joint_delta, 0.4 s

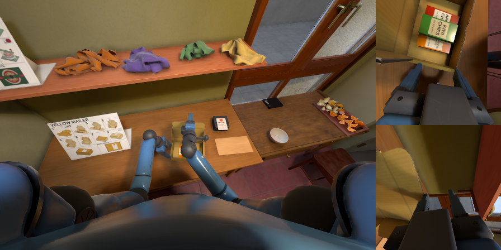R joints -41 -3 114 -55 -56 -38, 540 -15 324, 97 -6 -24, 24 -2 97, 49. L joints 0 2 92 23 -95 -87, 442 132 83, -1 -39 -92, -100 -1 2, 80. Torso joints 820. Base. Head 0 56. Camera 97 2 914, 56 0 -83, 0 -100 0

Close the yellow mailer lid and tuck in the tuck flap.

R462470526533428499501 L490496482494537504499 T498 B500500500 E501500
